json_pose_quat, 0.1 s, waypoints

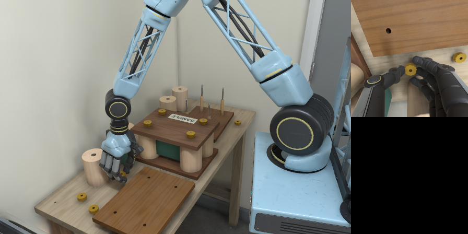R 628 -41 58, 8 -1 -100, 42 91 2, 25, tips 0 -22 176, 30 15 176, 0 26 179, -30 14 176. Base. Camera 197 785 754, 23 -85 -47, -97 -25 -3
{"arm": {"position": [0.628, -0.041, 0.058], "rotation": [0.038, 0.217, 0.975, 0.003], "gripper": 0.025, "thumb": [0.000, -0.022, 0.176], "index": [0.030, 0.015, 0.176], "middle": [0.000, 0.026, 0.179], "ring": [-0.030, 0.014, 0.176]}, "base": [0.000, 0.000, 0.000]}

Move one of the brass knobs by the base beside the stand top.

{"arm": {"position": [0.628, -0.041, 0.042], "rotation": [0.042, 0.217, 0.975, 0.003], "gripper": 0.008, "thumb": [0.000, -0.014, 0.173], "middle": [0.000, 0.013, 0.175]}}
